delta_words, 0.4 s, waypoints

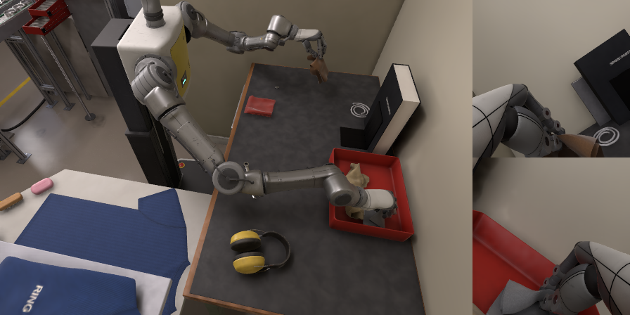R 495 846 444, 45 89 1, 89 -45 -9, 0, tips 16 38 136, 26 53 136, 7 56 137, -11 51 132. L 373 680 1128, 55 82 -16, -81 57 14, 0, tips 17 -41 135, 29 -52 135, 7 -55 136, -11 -51 132. Base. Camera 1820, -1 78 62, 100 1 0

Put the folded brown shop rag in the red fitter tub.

R right 8 down 4 near 2 tipright 1 close 1t502517495i498492497m500494497r500500500 L right 0t504470487i492514494m499509495 B500500500
